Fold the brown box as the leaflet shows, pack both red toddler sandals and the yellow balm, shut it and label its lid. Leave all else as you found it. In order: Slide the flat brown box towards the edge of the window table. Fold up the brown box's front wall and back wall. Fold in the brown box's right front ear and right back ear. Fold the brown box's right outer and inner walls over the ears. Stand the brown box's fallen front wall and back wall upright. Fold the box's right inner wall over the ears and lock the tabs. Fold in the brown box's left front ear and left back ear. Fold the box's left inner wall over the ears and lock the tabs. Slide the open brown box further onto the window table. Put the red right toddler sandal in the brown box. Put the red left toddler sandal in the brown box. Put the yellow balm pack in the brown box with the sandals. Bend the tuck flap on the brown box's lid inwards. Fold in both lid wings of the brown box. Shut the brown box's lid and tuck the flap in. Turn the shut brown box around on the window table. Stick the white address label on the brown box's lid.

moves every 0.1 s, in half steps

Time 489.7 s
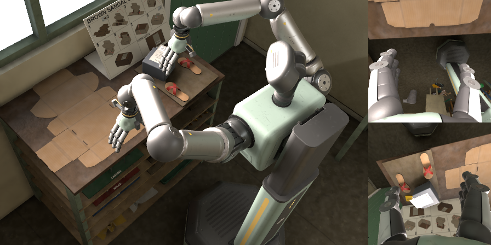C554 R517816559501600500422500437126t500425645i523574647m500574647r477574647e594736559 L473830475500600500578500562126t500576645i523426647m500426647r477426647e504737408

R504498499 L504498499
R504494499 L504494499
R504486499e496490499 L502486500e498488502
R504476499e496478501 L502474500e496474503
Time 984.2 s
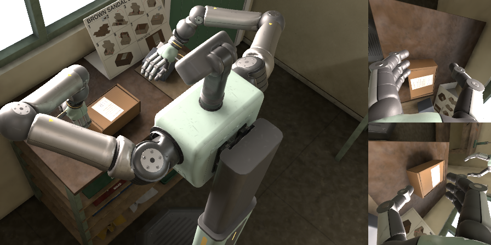C554 R491823544447565445455424454069t500456645i523543647m500543647r477542647e603764566 L418823485478596519428471564084t500552645i523450647m500450647r477450647e409722410

hold
R503498494 L503496494e501496501
Le501494501
hold
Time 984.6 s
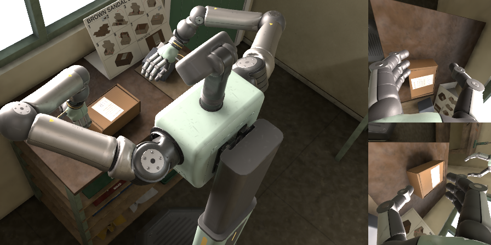C554 R491823543447565445455424453069t500456645i523543647m500543647r477542647e604764566 L418822485478596519428471563084t500552645i523450647m500450647r477450647e409721409

hold
hold
hold
hold
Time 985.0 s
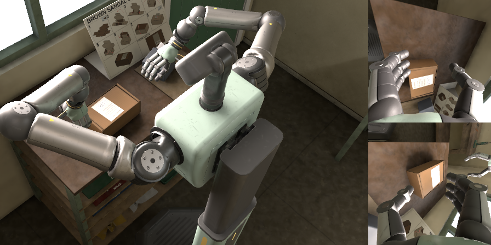C554 R491823543447565445455424453069t500456645i523543647m500543647r477542647e604764566 L418822485478596519428471564084t500552645i523450647m500450647r477450647e409721410

hold
hold
hold
hold
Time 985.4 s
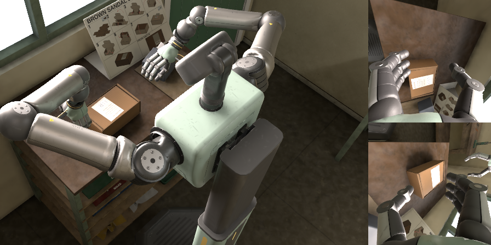C554 R491823543447565445455424453069t500456645i523543647m500543647r477542647e604764566 L418822485478596519428471564084t500552645i523450647m500450647r477450647e409721410

done
